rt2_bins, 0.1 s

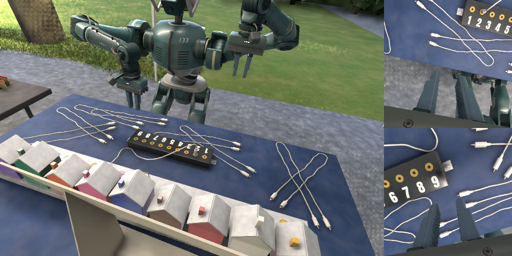R 462 -27 156, 4 -1 -100, -13 -99 0, 24. L 386 352 338, 0 0 -100, 0 -100 0, 23. Base. Camera 1063 365 597, -77 -19 -62, -29 96 7

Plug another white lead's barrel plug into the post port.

0 134 112 126 131 144 117 200 128 128 128 128 128 128 201 128 128 128
